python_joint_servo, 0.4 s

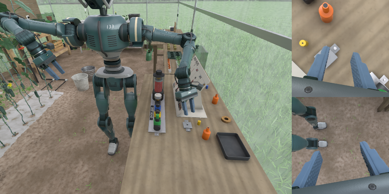R joints 123 59 -121 118 -57 64 -52, 381 -173 303, -6 43 -90, 99 16 1, 66. L joints 34 83 -52 99 -121 58 59, 446 526 134, 36 24 -90, 56 -83 1, 38. Torso joints 494. Base. Camera 1075 345 648, -82 -7 -56, -7 100 -1
right.servo_j([2.146, 1.038, -2.114, 2.060, -0.988, 1.114, -0.915])
right.gripper.move(0.066)
left.servo_j([0.585, 1.447, -0.902, 1.733, -2.119, 1.013, 1.028])
left.gripper.move(0.038)
torso.move(0.494)
base.move(0.000, 0.000, 0.000)

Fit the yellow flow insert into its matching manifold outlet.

right.servo_j([2.145, 1.037, -2.115, 2.060, -0.989, 1.113, -0.915])
left.servo_j([0.625, 1.365, -0.971, 1.618, -2.228, 1.165, 1.482])
